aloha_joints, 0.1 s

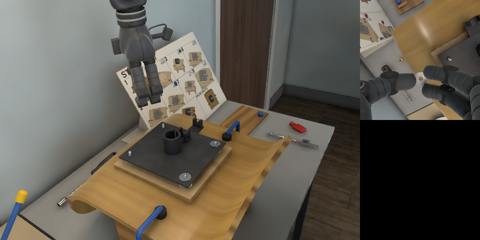R joints 3 124 -13 105 -72 29 11, 516 -751 278, -1 0 -100, -8 100 0, 8, tips 0 -17 158, 15 14 160, -15 14 160. Torso joints 600. Base. Camera 601 -107 625, -21 -81 -54, -95 29 -7
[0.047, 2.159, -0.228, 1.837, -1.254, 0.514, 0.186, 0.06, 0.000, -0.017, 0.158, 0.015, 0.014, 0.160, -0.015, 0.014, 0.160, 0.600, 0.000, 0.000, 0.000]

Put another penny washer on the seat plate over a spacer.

[-0.041, 2.193, -0.155, 1.887, -1.175, 0.522, 0.299, 0.00, 0.000, -0.014, 0.156, 0.015, 0.012, 0.159, -0.015, 0.012, 0.159, 0.600, 0.000, 0.000, 0.000]
